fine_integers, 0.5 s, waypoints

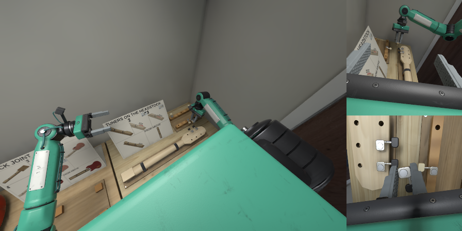R 472 -473 980, -5 29 -96, 98 18 0, 21. L 568 33 1255, -15 -98 -14, -98 13 14, 110. Base. Camera 118 -44 1704, 52 -35 -78, -56 -83 0
47196,-47307,97965,-18639,-22258,-2783,2073,56810,3340,125463,12696,-12852,9328,11000,0,0,0

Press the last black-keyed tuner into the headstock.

43465,-41049,97953,-6045,-27781,-853,0,56807,3322,125478,12699,-12851,9325,11000,20,-23,-4
